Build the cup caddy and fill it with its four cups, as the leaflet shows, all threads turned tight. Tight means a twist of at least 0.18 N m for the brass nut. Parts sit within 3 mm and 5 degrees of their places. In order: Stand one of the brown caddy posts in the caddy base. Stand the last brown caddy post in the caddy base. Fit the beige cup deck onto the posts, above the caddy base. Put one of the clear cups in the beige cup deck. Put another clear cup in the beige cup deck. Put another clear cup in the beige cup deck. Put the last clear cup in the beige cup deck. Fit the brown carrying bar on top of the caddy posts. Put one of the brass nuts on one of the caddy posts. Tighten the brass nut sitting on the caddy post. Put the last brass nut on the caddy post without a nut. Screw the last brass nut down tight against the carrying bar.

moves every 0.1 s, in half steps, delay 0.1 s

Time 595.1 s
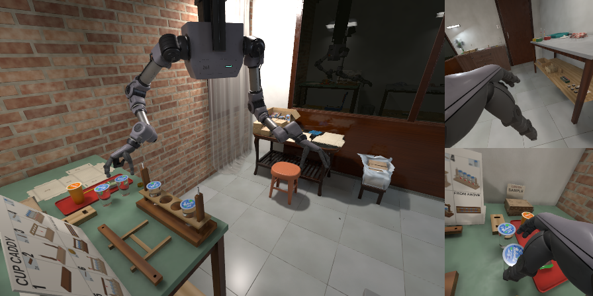C524 R377614453504591458405490471082t515498624i525595626m505595625r489540566l473538560e374537548 L608623474495587451416523549096t515512623i526395624m505394625r484394622l460398603e551568578

R500500500
hold
Rt500501500i500499500m500498500
R498504499t500505500i500495500m500495500
R498508499
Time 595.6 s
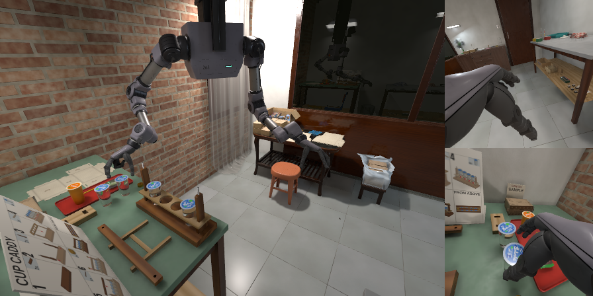C524 R378614452504591458405490471082t515498624i525595626m505595625r489540566l473538560e374538548 L608623474495587451416523549096t515512623i526395624m505394625r484394622l460398603e551568578

R498512499502500501500t500504500i500496500m500495500
R500512500t499500500i500500499m500499500
R500510500t500505500i500498500m500498500r500500499l500500499
R500510500t500501500r500501500l500499500
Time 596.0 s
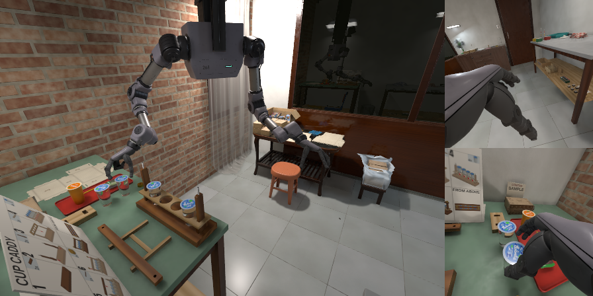C524 R377616452503591459405490471072t515503625i524590625m505589625r489540566l473538560e376539548 L608623474495587451416523549096t515512623i526395624m505394625r484394622l460398603e551568578

R498512499m500499500
R500512500t500504500i500496500m500497500r500500499l500500499
R500510500t500501500i500499500m500499500r500500501l500501500
R499510502t500503500i500499500m500498500r500499500
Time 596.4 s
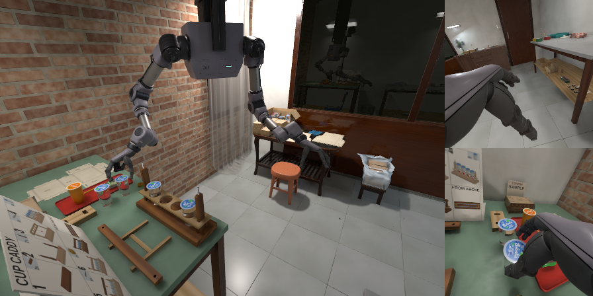C524 R377619452503591459405490471067t515505625i524587625m505588625r489540565l473537559e378541549 L608623474495587451416523549096t515512623i526395624m505394625r484394622l460398603e551568578

R500512500t500499500i500501500m500501500r500500501l500500501
R500512500i500501500
R500510500
R500510500
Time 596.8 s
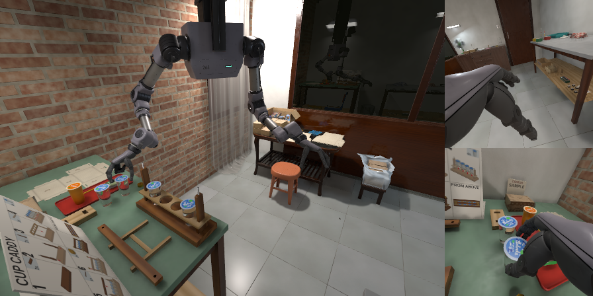C524 R377621452503591459405490471066t515507625i524587625m505587625r489540566l473538560e379543549 L608623474495587451416523549096t515512623i526395624m505394625r484394622l460398603e551568578

R500506500
hold
hold
Rt500501500i500498500m500498500
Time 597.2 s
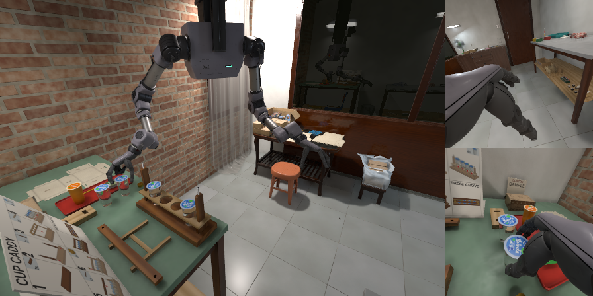C524 R377622452503591459405490471066t515506625i524587625m505588625r489540566l473538560e380544549 L608623474495587451416523549096t515512623i526395624m505394625r484394622l460398603e551568578

Rt500505500i500495500m500495500
Rt500508500i499492500m500492500
Rt500510500i500495500m500495500
Rt500504500i500495500m500495500
Rt500499500i500499500m500499500
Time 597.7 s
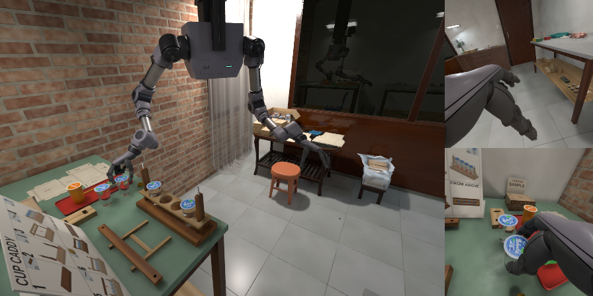C524 R377622452503591459405490471053t515513625i524581625m505581625r489540566l473538560e380544549 L608623474495587451416523549096t515512623i526395624m505394625r484394622l460398603e551568578

Rt500503499i500496499m500498499r500500499l500500499
Rt501509499i500495500m500496499r500500497l500500497
R500498500t501511499i500495500
R501486498t501512499i499493500m500494499r500500497l500500497
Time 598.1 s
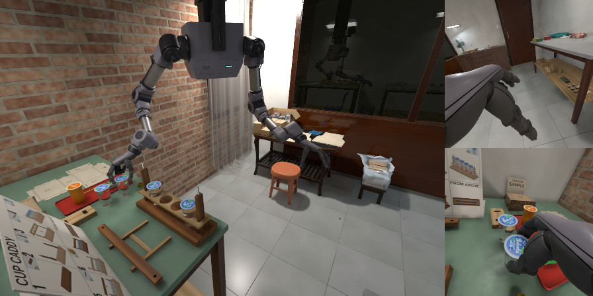C524 R377622452503591459405490471050t515514624i523580625m505578625r489540564l473538558e380544549 L608623474495587451416523549096t515512623i526395624m505394625r484394622l460398603e551568578

R502470494i499492499r500500497l500500498
R509452475500496500500r500500497l500500498
R518444450500490500500r500500497l500500498
R529452423500486500500
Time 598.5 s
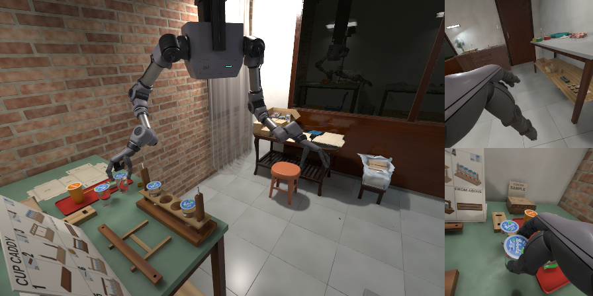C524 R379614448505591459406490468049t515514624i523579625m505577625r489540560l473538555e376540546 L608623474495587451416523549096t515512623i526395624m505394625r484394622l460398603e551568578

R538468405499484502500r500501497l500501498
R539480399499482502500
R541484400500482500500
R544484402500482500500r500501499l500501498
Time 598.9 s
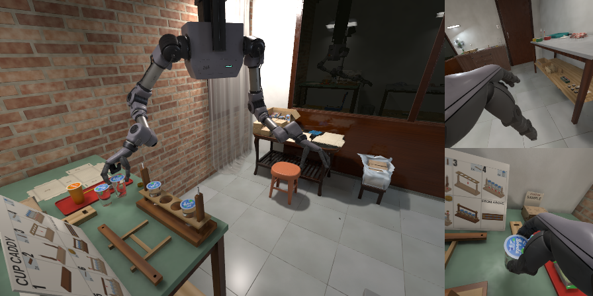C524 R386610430508591459410490458049t515514624i523579625m505577625r488541557l473539553e378546537 L608623474495587451416523549096t515512623i526395624m505394625r484394622l460398603e551568578

R553484408500480500500
R569482416500478500500
R576480428500478500500r500501499l500501499
R588482445500478500500
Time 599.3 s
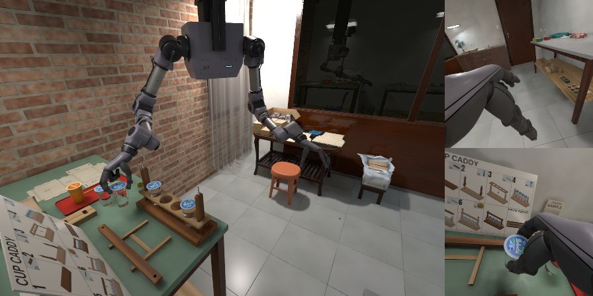C524 R400606410515591462418490444049t515514624i523579625m505577625r488542556l472540551e393558522 L608623474495587451416523549096t515512623i526395624m505394625r484394622l460398603e550568578

R594482461500480500500
R605482478498480499500
R606482491498480499500
R606484502500480500500
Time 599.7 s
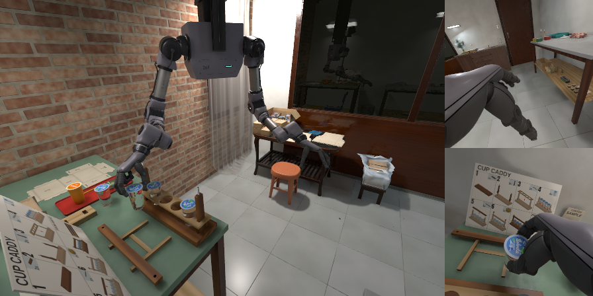C524 R418603404520591464426490434049t515514624i523579625m505577625r488543556l472540550e405564518 L608623474495587451416523549096t515512623i526395624m505394625r484394622l460398603e550568578

R604486508500482500500
R604486508498482499500
R594488509500484500500
R577496507500486500500t502512498
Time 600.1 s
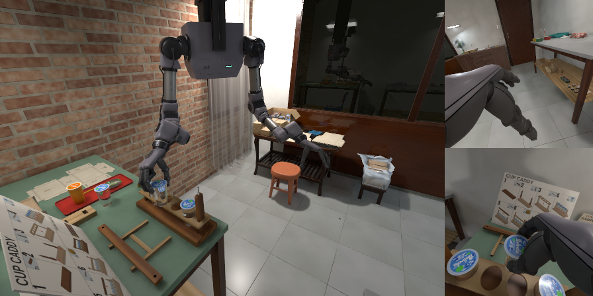C524 R440600405524591466435490425049t515514624i523579625m505577625r488543556l472540550e425569519 L608623474495587451416523549096t515512623i526395624m505394625r484394622l460398603e551568578

R561504506501490498500
R533514505501494498500
R513516502
R501514498
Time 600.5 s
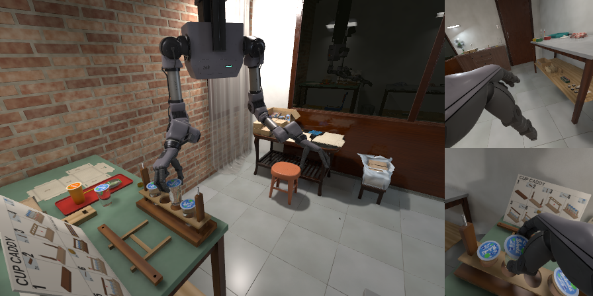C524 R450601406526591469440490421049t515514624i523579625m505577625r488543556l472540550e437570521 L608623474495587451416523549096t515512623i526395624m505394625r484394622l460398603e551568578

R498508499
hold
hold
hold
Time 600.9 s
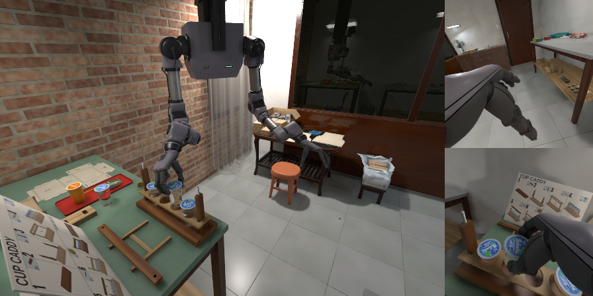C524 R450603406527591469440490421049t515514624i523579625m505577625r488543556l472540550e437570521 L608623474495587451416523549096t515512623i526395624m505394625r484394622l460398603e551568578

R502508501
R503520499
R502534501
R500540500
R500544500
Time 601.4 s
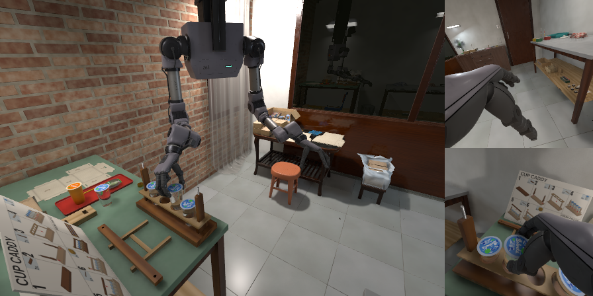C524 R451608406527591469440490421049t515514624i523579625m505577625r488543556l472540550e437570521 L608623474495587451416523549096t515512623i526395624m505394625r484394622l460398603e551568578

R500540500
R500530500
R500518500
hold
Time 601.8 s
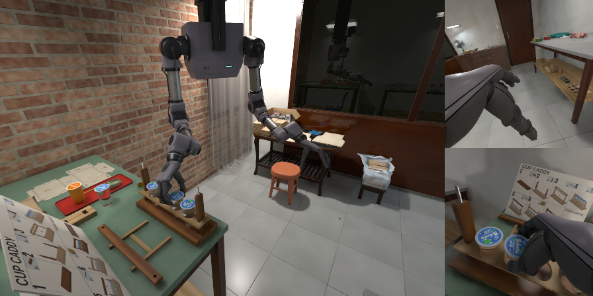C524 R451615406527591469440490421049t515514624i523579625m505577625r488543556l472540550e436570521 L608623474495587451416523549096t515512623i526395624m505394625r484394622l460398603e551568578

hold
R500500500
hold
Rt501509499i500495499m500496499
Rt500503500i500498500m500499500
Rt500499500i500501500m500501500
R500498500
R500494500i500501500m500501500
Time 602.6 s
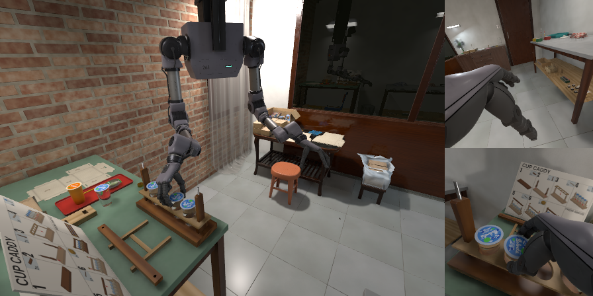C524 R451616406527591469440490421051t515512624i523580625m505578625r488543556l472540550e436570521 L608623474495587451416523549096t515512623i526395624m505394625r484394622l460398603e551568578

R500480500t500499500i500501500m500501500
R496466499t500497500i500503500m500503500
R475448502499506502500t500493500i501507500m500507500r500499503l500499503
R449438505499516502500t500490500i501509500m500511500r500499505l500499504
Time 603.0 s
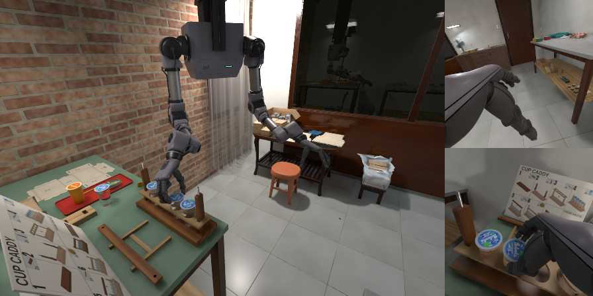C524 R449609406526591468439490422059t515509624i524584625m505582625r488543556l472540551e435570521 L608623474495587451416523549096t515512623i526395624m505394625r484394622l460398603e551568578

R418456509500524500500t500490500i501510500m500512500r500499505l500499504
R398480510500530500500t500493500i501508500m500509500r500499505l500499505
R388498511500532500500m500505500r500499505l500499504
R389500513500534500500r500499504l500499504
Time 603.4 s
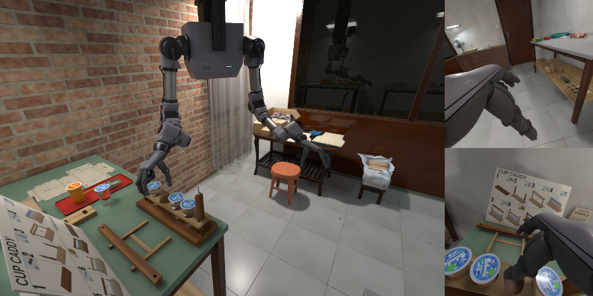C524 R432603408520591464426490433080t515499624i525594626m505594625r489541563l473538557e425569522 L608623474495587451416523549096t515512623i526395624m505394625r484394622l460398603e551568578

R388502518500534500500
R388502522500534500500
R389502531500534500500
R389500535499536502500
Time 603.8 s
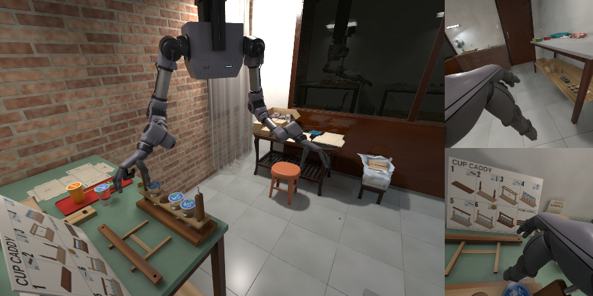C524 R409604412512591460412490453082t515498624i525595625m505595625r489540566l473538559e407565523 L608623474495587451416523549096t515512623i526395624m505394625r484394622l460398603e551568578

R394502541499534502500
R398502546500534500500
R400502552502534501500
R400502554502534501500
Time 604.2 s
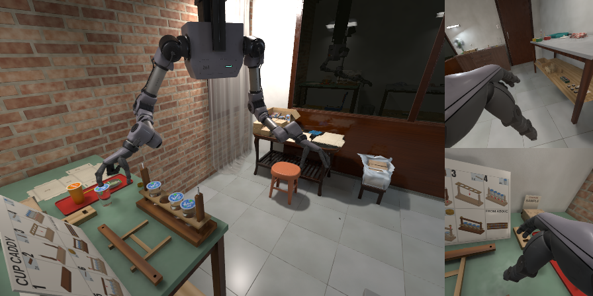C524 R386604421502591458404490476082t515498624i525595625m505595625r489540566l473538559e389556526 L608623474495587451416523549096t515512623i526395624m505394625r484394622l460398603e551568578

R407508554500532500500
R414516551500530500500
R437532538500522500500
R461544523502514501500
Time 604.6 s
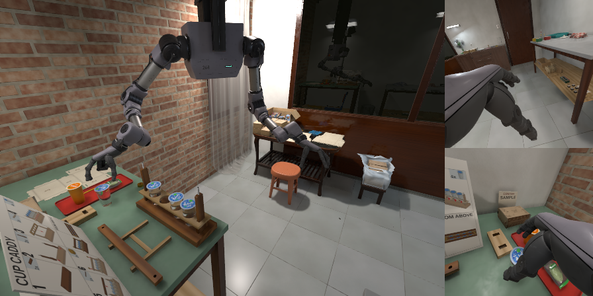C524 R367606432492591458401490497082t515498624i525595625m505595625r489540566l473538559e375544528 L608623474495587451416523549096t515512623i526395624m505394625r484394622l460398603e551568578

R483544511
R495530504
R500514500
R500504500
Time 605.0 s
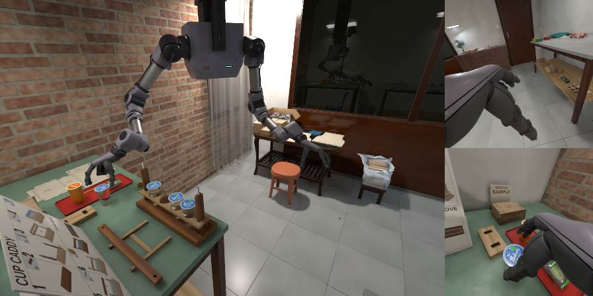C524 R364614435490591459401490501082t515498624i525595625m505595625r489540566l473538559e377546529 L608623474495587451416523549096t515512623i526395624m505394625r484394622l460398603e551568578

hold
hold
R500502500t500504500i500497500m500496500
R500506500500502500500t500506500i500495500m500495500
R500510500t500506500m500495500
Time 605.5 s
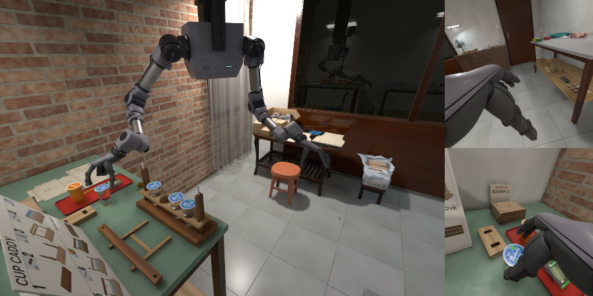C524 R364614435490591459401490501078t515500624i525593625m505593625r489540566l473538559e378547529 L608623474495587451416523549096t515512623i526395624m505394625r484394622l460398603e551568578

R500512500t500504500i500495500m500496500
R499512502t500505500i500498500
R500510500t500501500m500499500
R502510501i500499500
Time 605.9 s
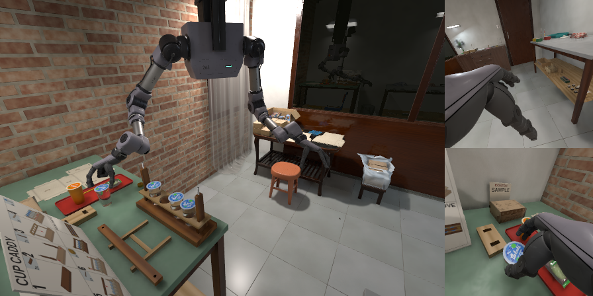C524 R364617435490591459401490502067t515507624i524589625m505588625r489540566l473538559e380549529 L608623474495587451416523549096t515512623i526395624m505394625r484394622l460398603e551568578

R500512500t500499500
R500512500
R500510500
R500512500
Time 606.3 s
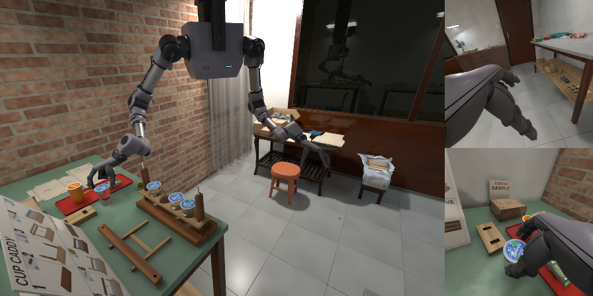C524 R364619435490591459401490502067t515506624i524588625m505588625r489540566l473538559e382550529 L608623474495587451416523549096t515512623i526395624m505394625r484394622l460398603e551568578

R500512500
R500512500
R500510500
R500508500
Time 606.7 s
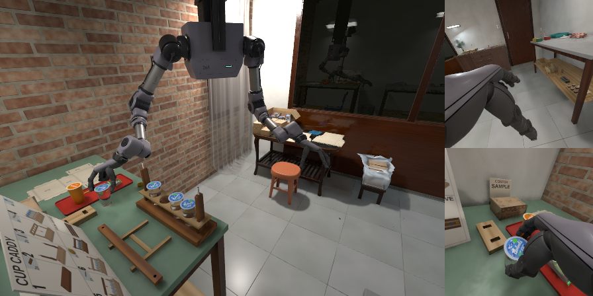C524 R364621435490591459401490502067t515506624i524588625m505588625r489540566l473538559e383551529 L608623474495587451416523549096t515512623i526395624m505394625r484394622l460398603e551568578

R500504500
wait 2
Rt500504500i500497500m500497500
Rt500508500i499493500m500493500
Rt500510500i499491500m500490500
